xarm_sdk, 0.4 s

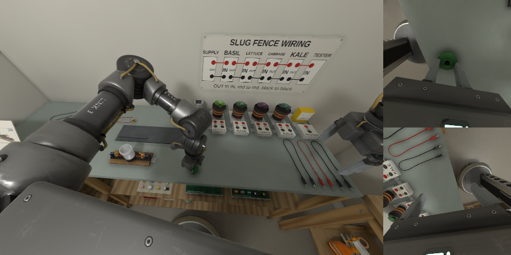R 428 -355 270, 0 0 -100, -100 -7 0, 110. L 382 76 45, 0 0 -100, 95 -30 0, 36. Base. Camera 126 19 616, 64 16 -75, 24 -97 0
right.set_servo_cartesian([428.2, -354.7, 270.4, -180.0, 0.3, -86.0])
right.set_gripper_position(850)
left.set_servo_cartesian([381.9, 76.0, 44.6, 180.0, -0.1, 72.7])
left.set_gripper_position(278)
base.move(0.0, 0.0, 0.0)

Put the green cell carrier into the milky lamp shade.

right.set_servo_cartesian([428.3, -354.4, 270.5, -180.0, 0.3, -86.1])
left.set_servo_cartesian([382.2, 76.1, 31.8, 179.9, -0.1, 72.7])
